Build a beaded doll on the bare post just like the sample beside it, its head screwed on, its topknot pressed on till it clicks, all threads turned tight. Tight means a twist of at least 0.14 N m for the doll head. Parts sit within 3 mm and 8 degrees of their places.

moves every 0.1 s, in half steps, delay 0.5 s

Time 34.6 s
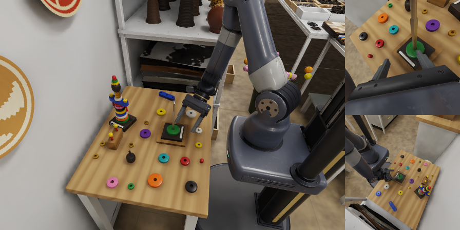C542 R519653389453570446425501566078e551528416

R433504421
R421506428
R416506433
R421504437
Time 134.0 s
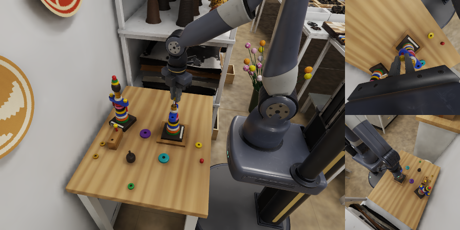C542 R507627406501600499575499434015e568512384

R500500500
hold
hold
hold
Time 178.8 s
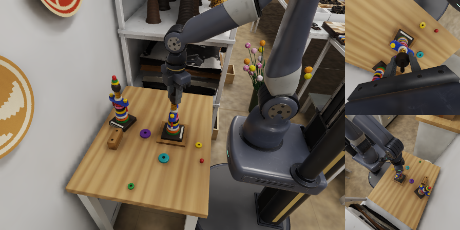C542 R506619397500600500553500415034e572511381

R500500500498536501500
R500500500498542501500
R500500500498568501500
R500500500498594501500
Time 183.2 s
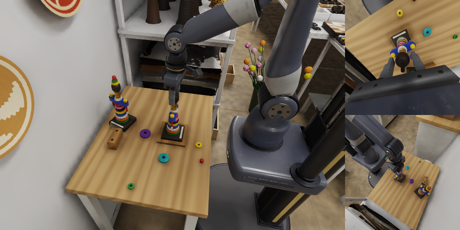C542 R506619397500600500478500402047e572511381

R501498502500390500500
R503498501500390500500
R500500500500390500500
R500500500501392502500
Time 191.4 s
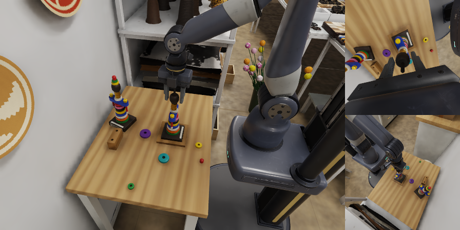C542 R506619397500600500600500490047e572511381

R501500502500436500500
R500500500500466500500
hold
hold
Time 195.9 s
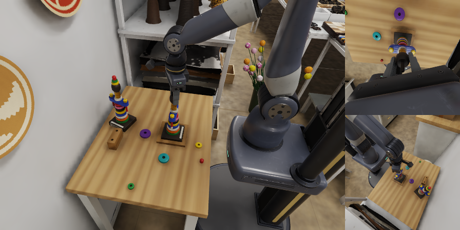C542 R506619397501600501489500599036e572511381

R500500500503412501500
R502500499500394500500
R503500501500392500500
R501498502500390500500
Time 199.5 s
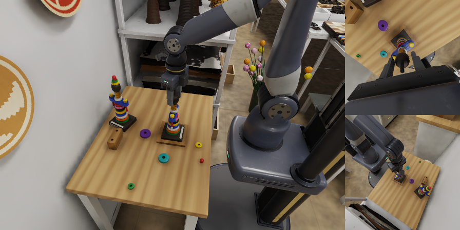C542 R506620397501600500553499585046e572511381

R501498502498544501500
R501500502498586501500
R502500499500602500500
R502500499500602500500
R500500500498602501500
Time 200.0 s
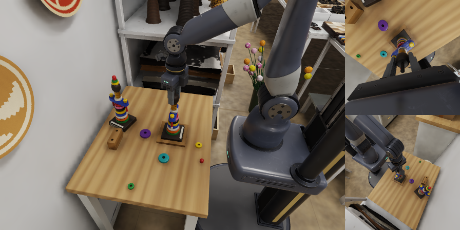C542 R506620397501600500553499585035e572511381

R500500500498602501500
R500500500498602501500
R500500500498602501500
R500500500498602501500
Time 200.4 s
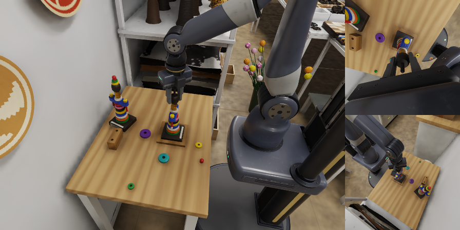C542 R506620397501600500596499529035e572511381

R500500500498602501500
R500500500498604501500
R500500500500602500500
R500500500500590500500
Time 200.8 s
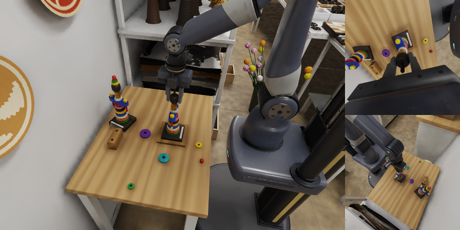C542 R506620397501600500589499454035e572511381

R500500500498578501500
R501500502498562501500
R500500500500550500500
R500500500500540500500
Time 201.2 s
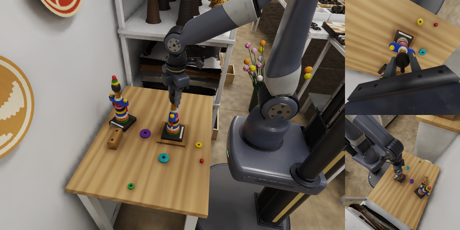C542 R506620397500600500540500408035e572511381

R501500502498530501500
R501500502498516501500
R498500501500506500500
hold
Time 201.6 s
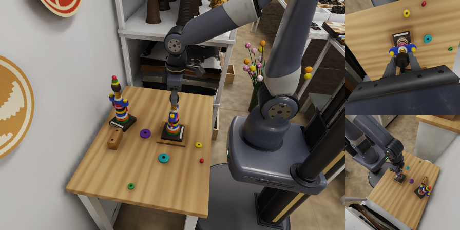C542 R506620397500600500487500401035e572511381

R501500502
R501500502501502502513
hold
hold
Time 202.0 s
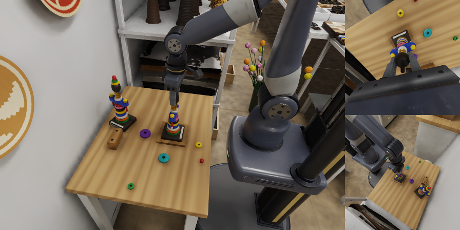C542 R506620397500600500470500405035e572511381

hold
hold
hold
R506480499
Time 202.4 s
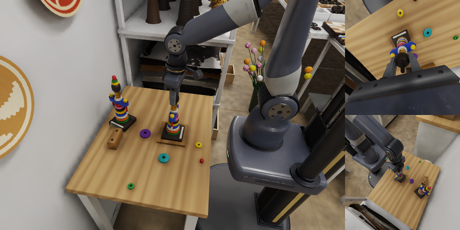C542 R506620397499600500469500405043e572511381

R512462497
R531460490
R545468484499500498503
R543488483499502498500
R532514483
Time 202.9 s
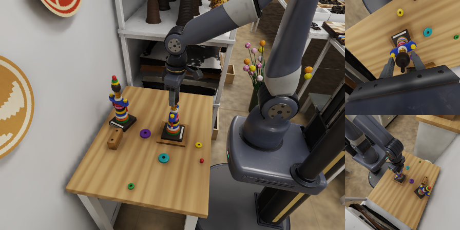C542 R506619397500600500469500405048e572511381

R530546480500502500500
R536572477499504498500
R536586477
R536592477
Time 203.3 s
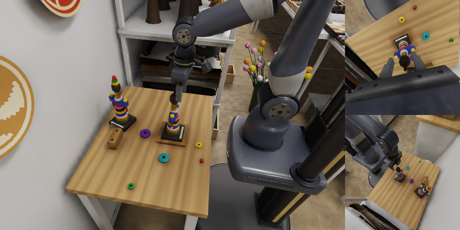C542 R514612394500600500468500405051e584509378

R536592477498502501500
R535594475
R534590478500502500500
R534586478500502500500
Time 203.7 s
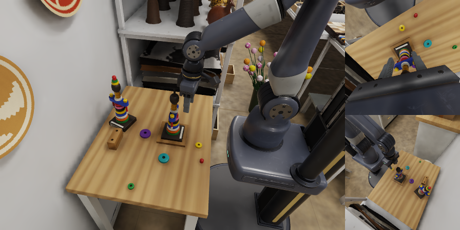C542 R521626389501600500466500406051e581510378

R527568483500502500500
R519548489500502500500
R508524494
R504506498
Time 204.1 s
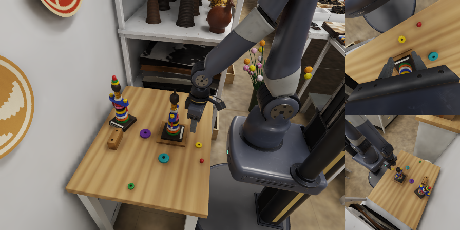C542 R529647384501600500465500406051e565512379

hold
hold
R498512501
R498524501500500500493
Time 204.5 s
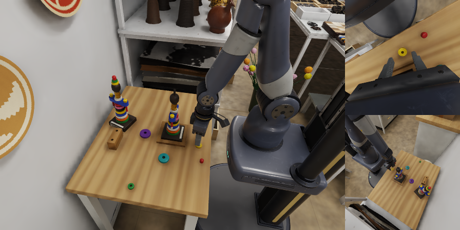C542 R533658381501600500464500407051e552517380

R500530500
R501528502
R501526502
R501520502
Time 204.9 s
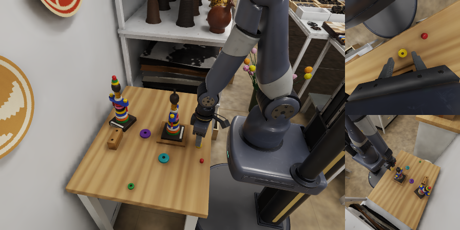C542 R533659381501600500464500407051e551518380

R502512499
hold
hold
R501498502500500500475
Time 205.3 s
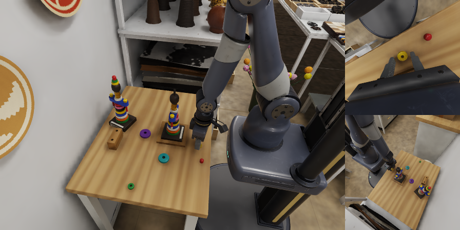C542 R533665381501600500464500407044e542523381

hold
hold
hold
hold
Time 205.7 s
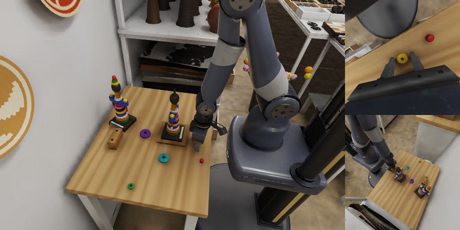C542 R533667381501600500464500407044e540524381

hold
R500480500
R497456503
R490430507
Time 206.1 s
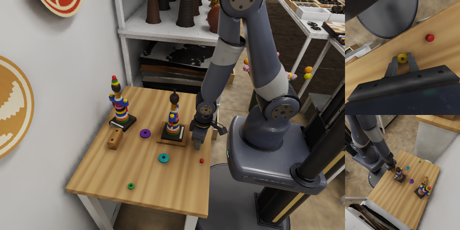C542 R533667381501600500464500407028e540524381

R483412512
R480404514
R474402516
R473402517
R473402517
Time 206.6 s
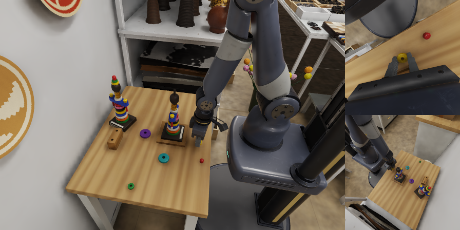C542 R532658382501600500464500407028e552517380

R473402517
R471404518
R467404519
R462410524
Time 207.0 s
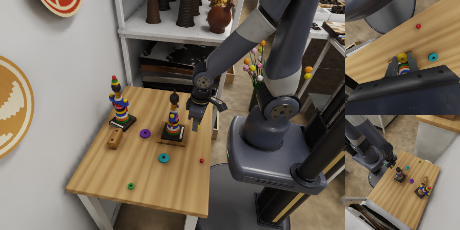C542 R527639384501600500464500407028e571511379

R450422530
R441438536
R446470531
R459498525
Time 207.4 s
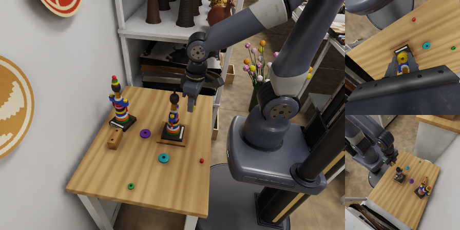C542 R520615389501600500464500407028e588509376

R476506515
R492502506
hold
hold
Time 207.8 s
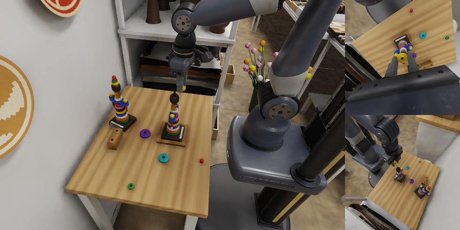C542 R509602395501600499464500407028e583509378

R502508499
R502514499
R500518500
R500522500
R501526502
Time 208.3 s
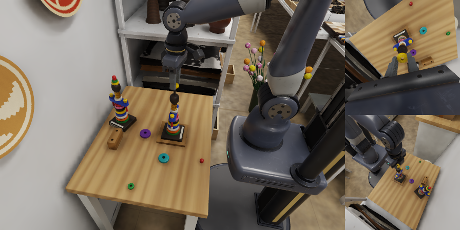C542 R505603397501600500464500407028e580510379

R501526502
R501522502
R502514499500500500513
R502508499
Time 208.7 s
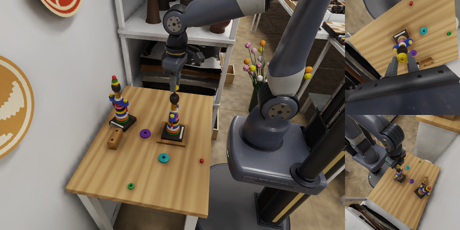C542 R506606397501600500464500407028e578510379

hold
hold
hold
hold
